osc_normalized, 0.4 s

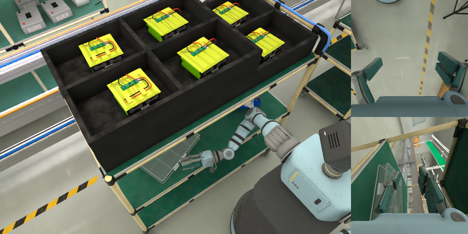R 356 -452 758, 94 -35 -7, -1 -21 98, 44. L 552 212 734, 0 0 -100, 0 100 0, 120. Camera 645 41 2032, -27 -50 -82, -84 54 -6

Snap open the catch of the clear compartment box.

[-0.231, -0.156, -0.274, -0.269, 0.215, 0.171, 0.27, 0.000, 0.000, 0.000, 0.000, 0.000, 0.000, -1.00]
